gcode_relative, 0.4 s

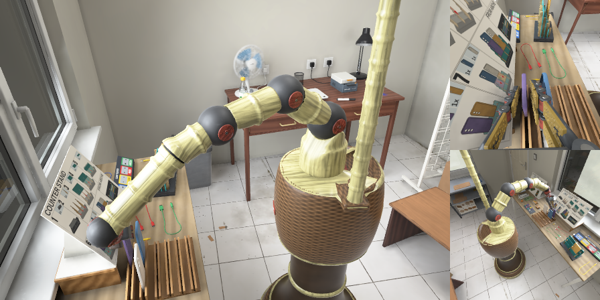R 741 189 71, 15 -69 -71, -97 -22 1, 24. Base. Camera 325 1002 871, 5 -86 -51, -100 -3 -6

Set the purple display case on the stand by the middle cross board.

G91 G1 X0.0 Y0.0 Z0.0 A0.0 B0.0 C0.0 S6.3
